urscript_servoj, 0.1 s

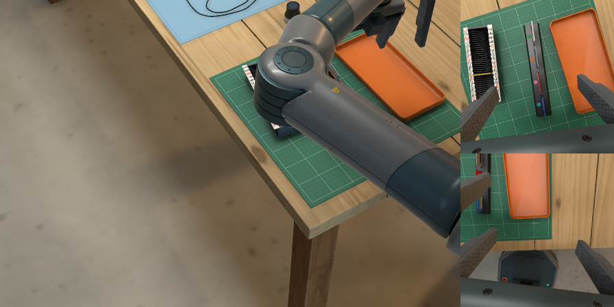R joints 89 10 -78 79 -93 102 -112, 657 10 232, 0 0 -100, 0 -100 0, 128. L joints 94 33 -97 89 -100 77 -119, 734 185 167, 26 1 -97, 4 -100 0, 128. Torso joints 762. Camera -259 767 1275, 59 -19 -79, -33 -94 -3
servoj([1.5576, 0.1787, -1.3546, 1.3733, -1.6298, 1.7777, -1.9555]) # right
rq_move(0) # right
servoj([1.6372, 0.5693, -1.6887, 1.5584, -1.7466, 1.3510, -2.0854]) # left
rq_move(1) # left
set_torso([0.762])

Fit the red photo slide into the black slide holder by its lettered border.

halt
